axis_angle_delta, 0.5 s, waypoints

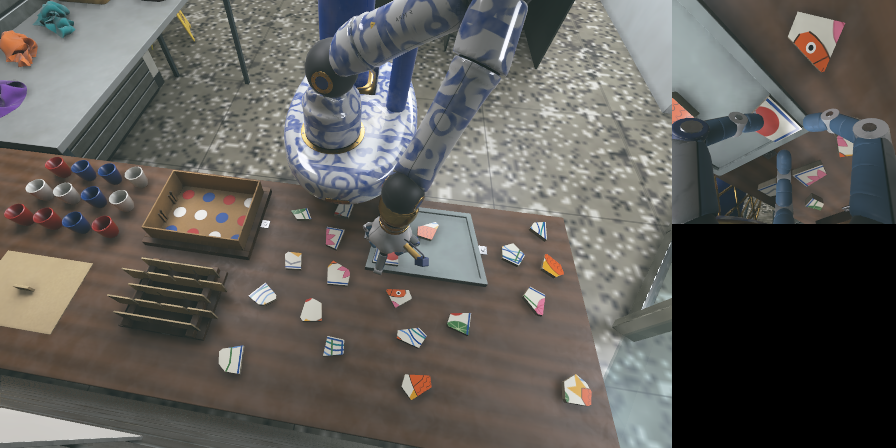R 318 166 46, -2 -1 -100, 30 -95 0, 49, tips 0 -33 137, 28 16 137, -28 16 137. Base. Camera 684 108 753, -52 -8 -85, -15 99 0

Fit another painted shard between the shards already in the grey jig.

position: 8.1 -8.1 0.2; rotation: -0.02 -0.03 1.00 15.9; gripper: 3.8; thumb: 0.0 0.3 -0.2; index: -0.3 -0.1 -0.3; middle: 0.3 -0.2 -0.3
base: 0.0 0.0 0.0
